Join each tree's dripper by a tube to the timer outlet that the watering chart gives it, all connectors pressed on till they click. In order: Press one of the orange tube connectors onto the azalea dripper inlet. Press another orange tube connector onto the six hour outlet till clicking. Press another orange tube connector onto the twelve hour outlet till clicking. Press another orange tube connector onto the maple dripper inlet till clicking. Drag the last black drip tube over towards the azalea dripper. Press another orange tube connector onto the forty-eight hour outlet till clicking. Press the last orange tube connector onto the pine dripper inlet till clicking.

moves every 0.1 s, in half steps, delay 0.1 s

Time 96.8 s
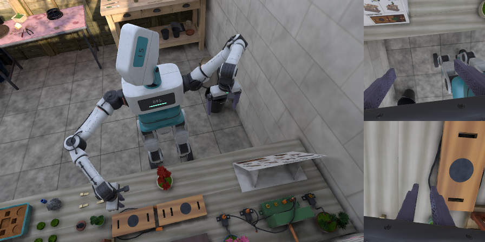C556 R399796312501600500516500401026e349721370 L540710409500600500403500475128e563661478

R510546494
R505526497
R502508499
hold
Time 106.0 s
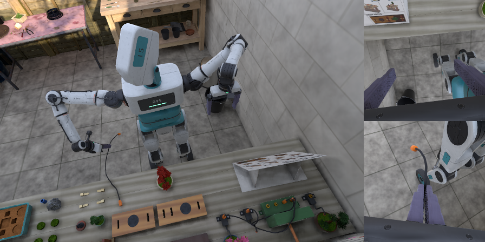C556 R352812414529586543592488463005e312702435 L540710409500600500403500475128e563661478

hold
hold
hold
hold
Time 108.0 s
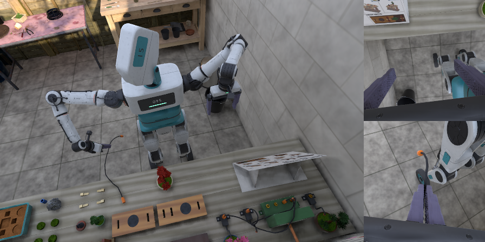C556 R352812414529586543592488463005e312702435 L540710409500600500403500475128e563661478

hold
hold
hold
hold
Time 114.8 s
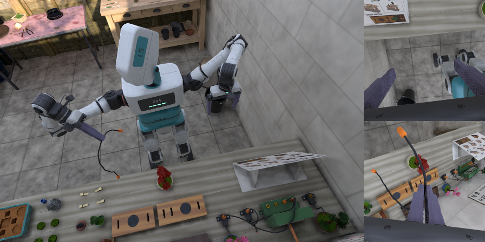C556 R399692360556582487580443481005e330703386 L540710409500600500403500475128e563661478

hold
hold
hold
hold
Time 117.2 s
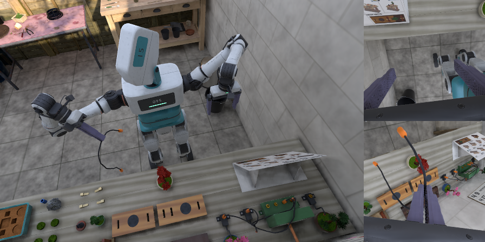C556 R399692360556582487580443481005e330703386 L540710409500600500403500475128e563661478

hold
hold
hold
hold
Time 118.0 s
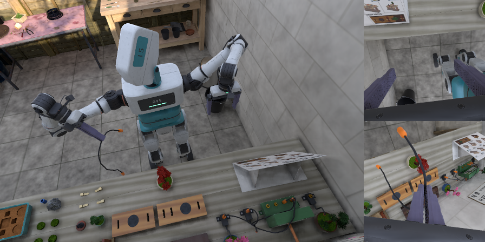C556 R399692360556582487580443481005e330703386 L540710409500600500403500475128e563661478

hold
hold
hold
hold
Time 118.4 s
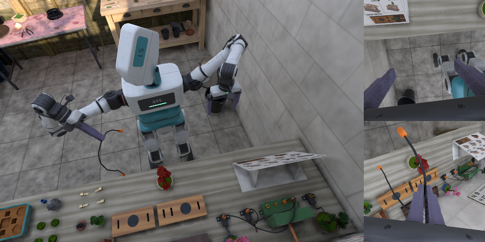C556 R399692360556582487580443481005e330703386 L540710409500600500403500475128e563661478

hold
hold
hold
hold
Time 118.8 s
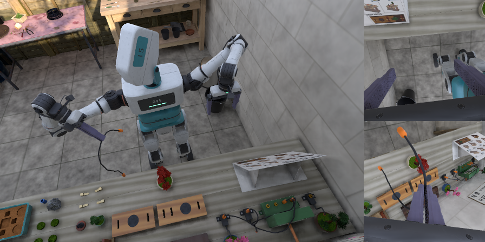C556 R399692360556582487580443481005e330703386 L540710409500600500403500475128e563661478

hold
hold
hold
hold
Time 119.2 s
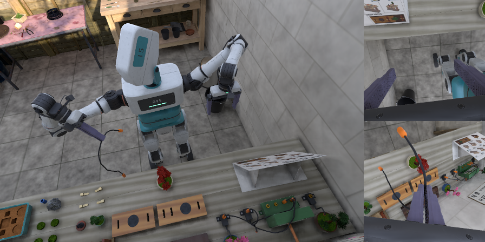C556 R399692360556582487580443481005e330703386 L540710409500600500403500475128e563661478

hold
hold
hold
hold
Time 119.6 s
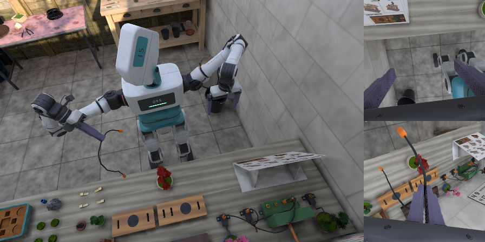C556 R399692360556582487580443481005e330703386 L540710409500600500403500475128e563661478

hold
hold
hold
hold
R504484500497500495500e499492503
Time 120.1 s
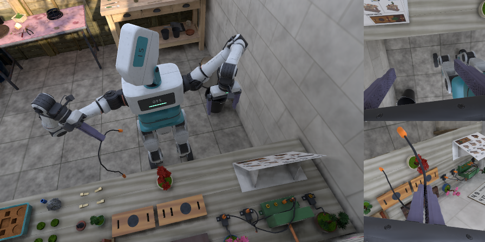C556 R399692360556582487580443481005e330703386 L540710409500600500403500475128e563661478

R511466498492500491500e496480509
R515448498490502487500e494476513
R518436499485502483500e498478508
R520426498483502480500e504482500
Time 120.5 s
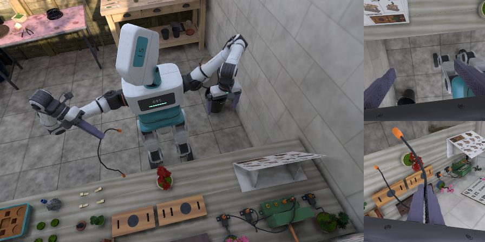C556 R401686360560578483576437484005e330700387 L540710409500600500403500475128e563661478

R521420497482502478500e510478494
R521416497482502478500e512478493
R521416497480502479500e514478492
R519424496481502481500e511478496
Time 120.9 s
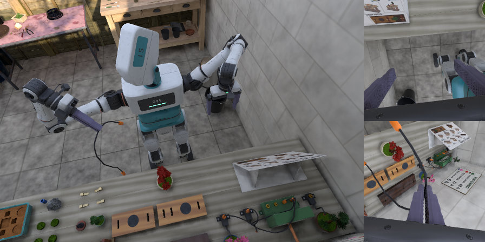C556 R405671360570567474567426490005e332695386 L540710409500600500403500475128e563661478

R517432497484502482500
R512446497486502485500
R511462498491502489500
R506480499
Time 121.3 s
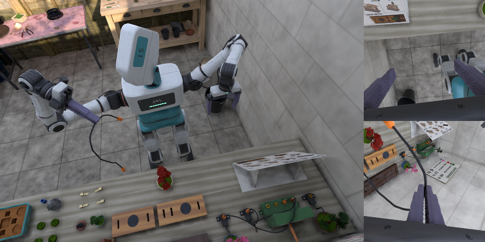C556 R409654359578551465555417500005e334691385 L540710409500600500403500475128e563661478

R502492499
hold
hold
hold
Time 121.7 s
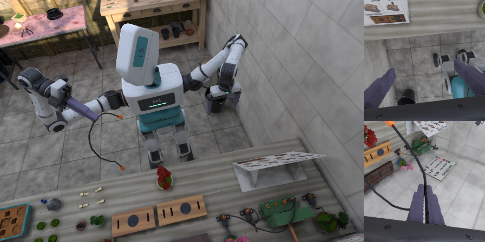C556 R410651359579549463553415501005e335690385 L540710409500600500403500475128e563661478

B500500501
B502500506
B504500515
B507500527
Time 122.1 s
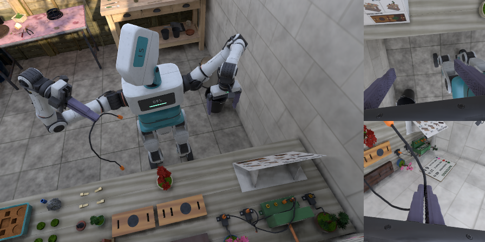C556 R411651358580549464553415502005e335690384 L540710410500600500404500473128e563661478

B510500538
L501500502 B513501548
B515501556
R504500498 L503500501 B517501563
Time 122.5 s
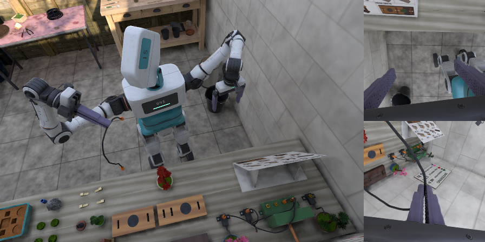C556 R426651350583549475552415508005e346690369 L548710418500600500408500462128e562661487

B519501569
B520501574
B520501577
R500500502498500500500 B521502578
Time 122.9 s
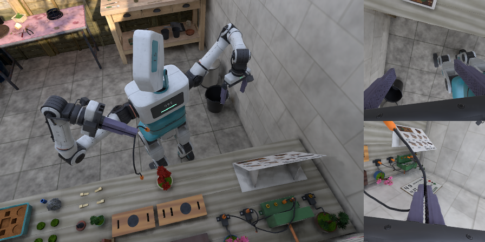C556 R454651341587549493549415519005e371690343 L558710433500600500418500443128e557661504

B521502577
B520501575
B519501571
B517501565
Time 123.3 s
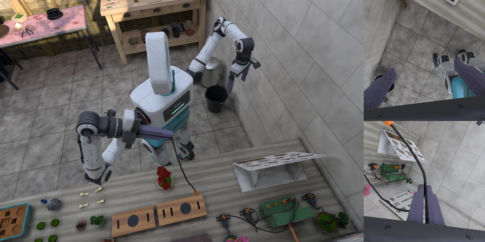C556 R486651338586549513544416531005e404690320 L566710452500600500434500425128e548661521

B516501558
B514501551
B511501542
B508500531
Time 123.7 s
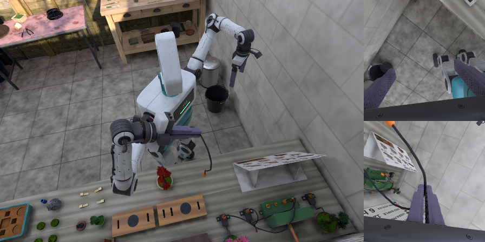C556 R509651341582549528538416538005e433690309 L568710467500600500447500415128e538661532

R496498501 L498500500 B505500520
B502500509
L499500498
R498500499
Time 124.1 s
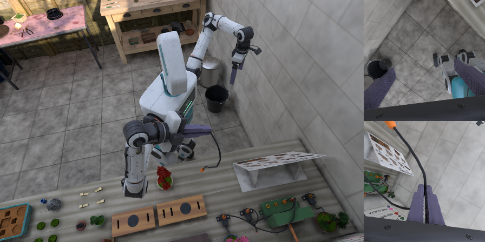C556 R515651343581549532536416540005e445690306 L568710471500600500452500412128e534661536

hold
hold
hold
hold
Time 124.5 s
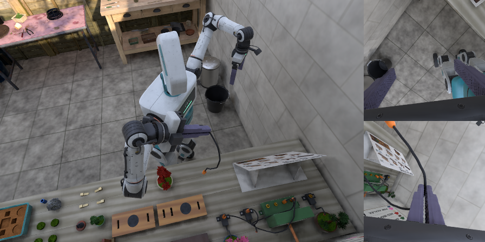C556 R515651343581549532536415540005e444690306 L568710471500600500452500412128e534661535

hold
hold
hold
hold
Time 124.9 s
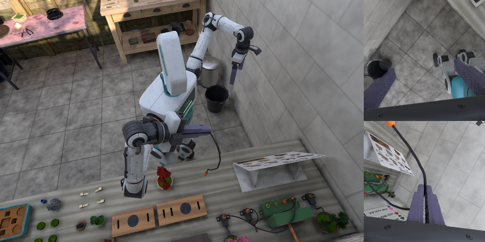C556 R515651343581549532536415540005e444690306 L568710471500600500452500412128e534661535

hold
hold
hold
hold
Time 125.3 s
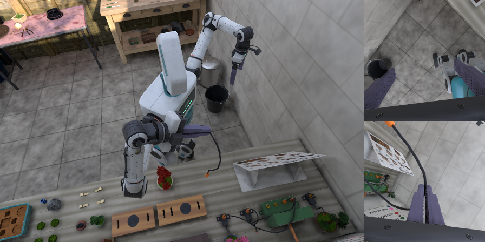C556 R515651343581549532536415540005e444690306 L568710471500600500452500412128e534661535

hold
hold
hold
hold
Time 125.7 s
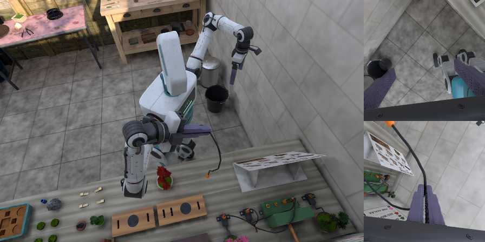C556 R515651343581549532536415540005e444690306 L568710471500600500452500412128e534661535

hold
hold
hold
hold
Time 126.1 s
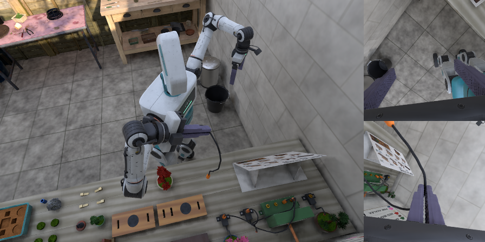C556 R515651343581549532536415540005e444690306 L568710471500600500452500412128e534661535

hold
hold
hold
hold
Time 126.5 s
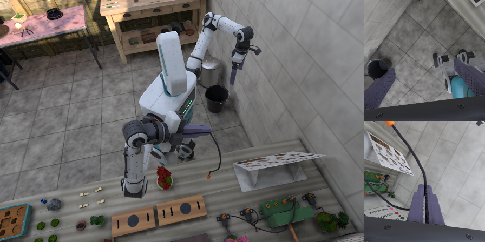C556 R515651343581549532536415540005e444690306 L568710471500600500452500412128e534661535

hold
hold
hold
hold
hold
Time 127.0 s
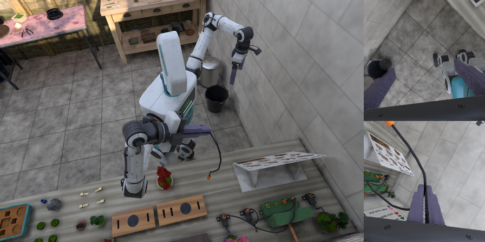C556 R515651343581549532536415540005e444690306 L568710471500600500452500412128e534661535

R502508507499500502500
R506516516500502506500
R510522525499502510500
R510528530499502512500
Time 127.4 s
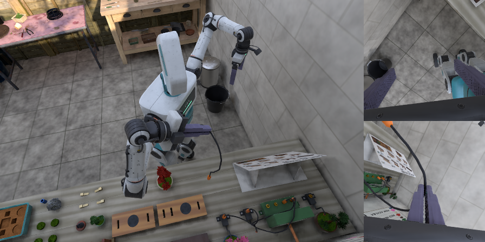C556 R516653345580552531539417539005e445690306 L568710471500600500452500412128e534661535

R514534533498502514500
R515540537498502514500
R516546542500502516500
R517548544499502518500
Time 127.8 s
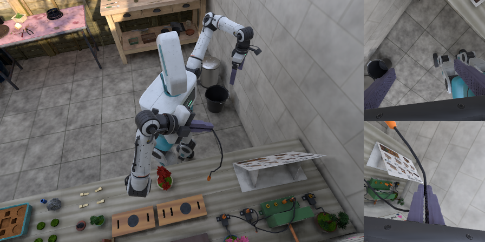C556 R519661353575560529548422540005e448688307 L568710471500600500452500412128e534661535

R516550546497502518500
R517550544497504518500
R517550542499504518500e527488507
R516552542499504520500e525486509
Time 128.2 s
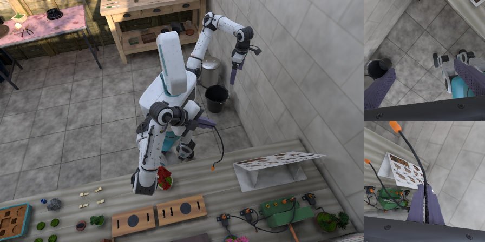C556 R522673363566570526559430540005e454687308 L568710471500600500452500412128e534661535

R516554540497504518500
R517554538497504518500
R515556537497504518500
R513558535497504518500
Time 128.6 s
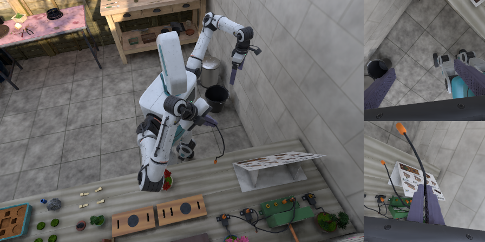C556 R526684371556580522570440539005e461684310 L568710471500600500452500412128e534661535

R514560533497504518500
R515560529497506518500
R513560527497506518500
R512560524497504518500
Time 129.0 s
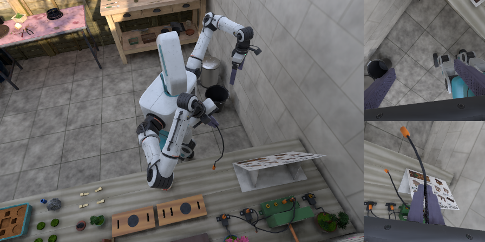C556 R529698378545587518579451537005e469684313 L568710471500600500452500412128e534661535

R509560519498504516500e526504509
R509556513496504514500e521506506
R506548508497504512500e519508505
R505544504497504512500e516510502
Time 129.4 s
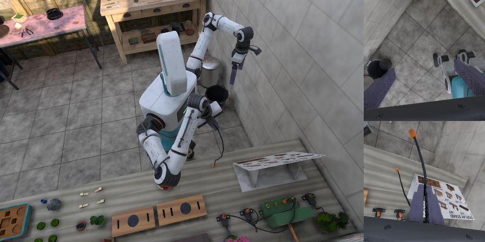C556 R531711382535593514585462536005e475685315 L568710471500600500452500412128e534661535

R504546493497502510500
R505552481498500508500
R508556469498500508500
R510556463497500510500
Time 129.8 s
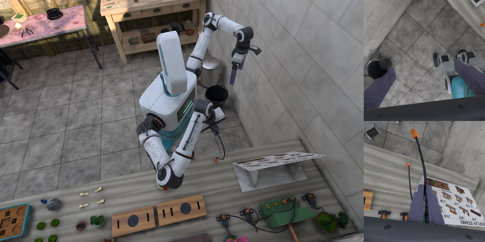C556 R532721380529595512588469536005e478689314 L568710471500600500452500412128e534661535

R511556461495500509500
R511556459495500509500
R512554458495500509500
R510552455496500507500
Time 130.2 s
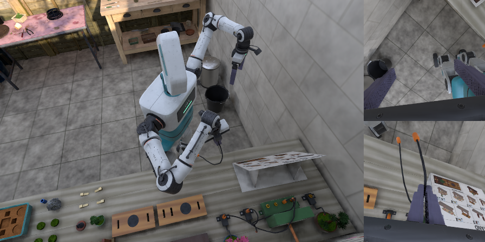C556 R535734371521597509590477536005e476696311 L568710471500600500452500412128e534661535

R508550455496500507500e484522489
R506550454495500509500e488518492
R504552454495500509500
R504552454496502507500
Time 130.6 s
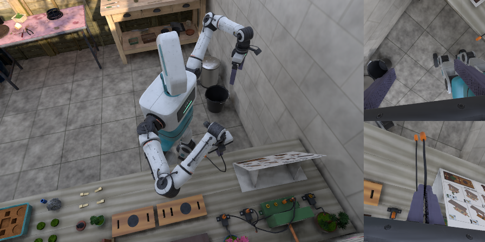C556 R537745361515599506591484537005e474702309 L568710471500600500452500412128e534661535

R503550453496502507500
R498552454495500509500
R496554455495500509500
R493556459497500510500
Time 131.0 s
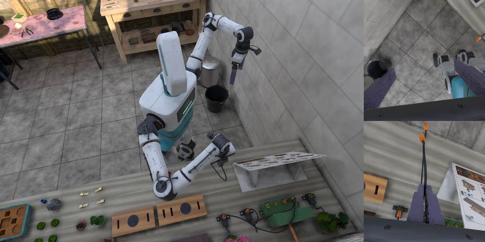C556 R537757351508600503592491537005e471707308 L568710471500600500452500412128e534661535

R490554462497500510500
R487554465496500507500
R486548475496500505500
R488538484496500505500
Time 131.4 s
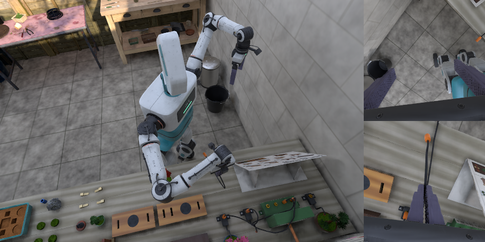C556 R535769343502600501593498537005e468713307 L568710471500600500452500412128e534661535

R494520492e498500499
R499506498
hold
hold
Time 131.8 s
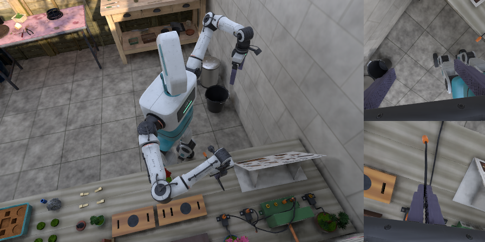C556 R533773341500600500593500537005e467714306 L568710471500600500452500412128e534661535

hold
hold
hold
hold
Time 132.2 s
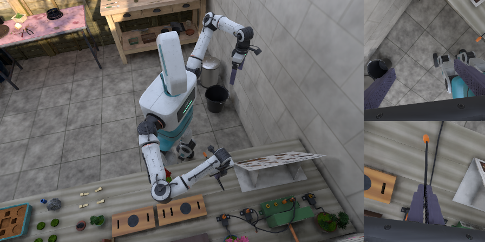C556 R533773341500600500593500537005e467714306 L568710471500600500452500412128e534661535

hold
hold
R509488498499490502500
R516476496499480502500
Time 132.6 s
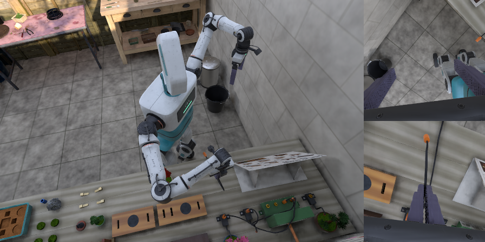C556 R533773341500600500592500538005e467714306 L568710471500600500452500412128e534661535

R525470490498474501500
R533474486498470501500
R537488477498466501500
R539506471496466501500
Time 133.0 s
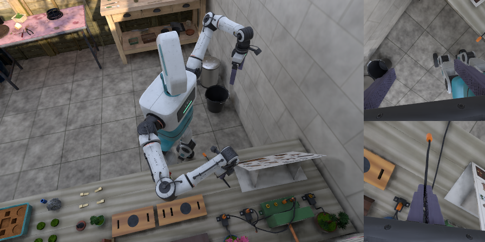C556 R540767339499600499582502557005e473711308 L568710471500600500452500412128e534661535

R531524469496466501500
R522536471498466501500
R516540471498466501500
R513542475498466501500
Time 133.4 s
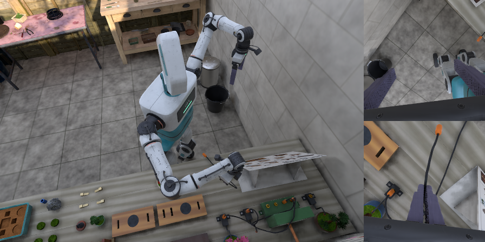C556 R546773333498600496565504576005e477713310 L568710471500600500452500412128e534661535

R509546475498468501500
R506546477498472501500
R502548478498482501500e496510499
R500548479500492500500
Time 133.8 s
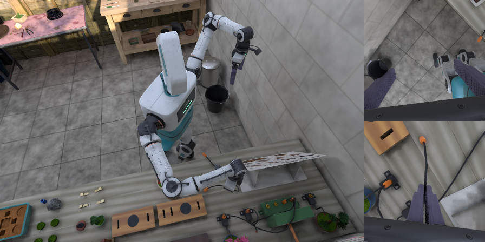C556 R548783327497600494546507589005e478717310 L568710471500600500452500412128e534661535

R498548479500496500500
R495548480
R495548480
R493548479
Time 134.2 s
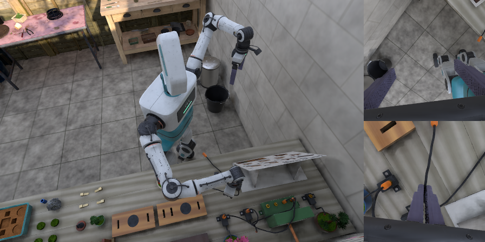C556 R547793323497600494543507590005e477720310 L568710471500600500452500412128e534661535

R492542483
R493532488
R498516493
R499506498
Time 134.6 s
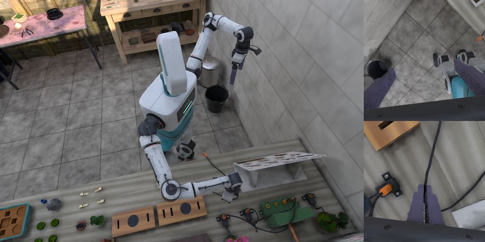C556 R546802319497600494543507590005e475724310 L568710471500600500452500412128e534661535

hold
hold
R500514494498500501500
R497532487496500501500
